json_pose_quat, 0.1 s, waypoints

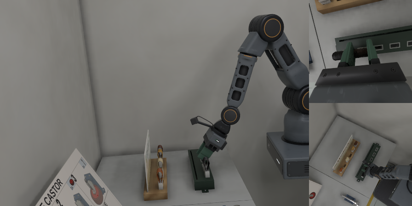R 456 104 100, 60 5 -80, 9 -100 0, 30. Camera 451 1373 602, 13 -97 -22, -99 -11 -10
{"arm": {"position": [0.456, 0.104, 0.100], "rotation": [0.014, -0.946, -0.044, -0.320], "gripper": 0.030}}

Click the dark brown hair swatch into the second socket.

{"arm": {"position": [0.457, 0.104, 0.103], "rotation": [0.012, -0.946, -0.045, -0.321], "gripper": 0.039}}
